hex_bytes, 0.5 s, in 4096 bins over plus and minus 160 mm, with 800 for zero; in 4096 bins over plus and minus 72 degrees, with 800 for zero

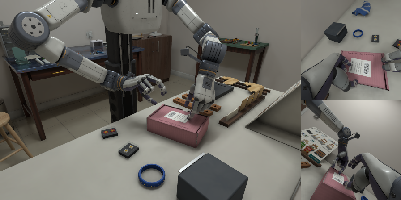R 31 304 657, 71 57 -41, 49 -82 -29, 48, tips 14 12 124, 23 74 126, 6 75 125, -10 40 66, -22 39 59. L 139 342 623, -34 91 25, 2 -26 97, 33, tips 15 -15 124, 13 -84 125, 6 -43 74, -10 -40 66, -21 -40 59. Camera 1224, 0 44 90, 100 0 0

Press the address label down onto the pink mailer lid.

80B85566F8008008008F88078268028008008008008008008008008008008008008C285388F800800800AE880080080081B84C801800800800800800800800800800
